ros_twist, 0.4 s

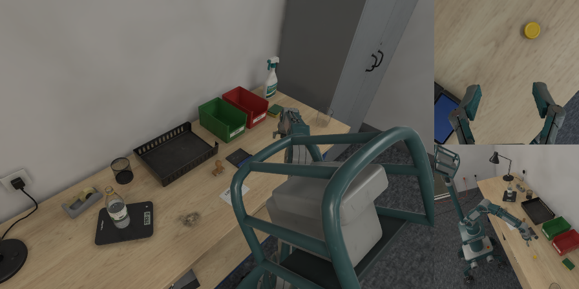R 433 -496 119, 25 -29 -92, -76 -64 0, 56. Base. Camera -91 416 996, 54 -50 -68, -68 -73 0

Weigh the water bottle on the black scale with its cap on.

twist: {linear: {x: -0.020, y: -0.141, z: -0.110}, angular: {x: 0.09, y: 0.08, z: -0.16}}
gripper: {position: 0.056}
cmd_vel: {linear: {x: 0.000, y: 0.000}, angular: {z: 0.000}}
